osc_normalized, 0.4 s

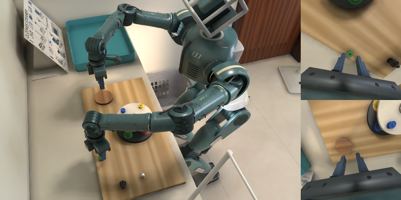R 528 -27 154, 1 0 -100, -2 100 0, 31. L 602 269 60, 0 0 -100, -35 94 0, 33. Base. Camera 602 914 1045, -21 -64 -74, -95 31 0

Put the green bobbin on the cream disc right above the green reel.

[0.000, 0.000, 0.000, 0.000, 0.000, 0.000, 0.43, 0.004, 0.005, -0.014, 0.000, 0.000, 0.000, 0.40, 0.000, 0.000, 0.000]
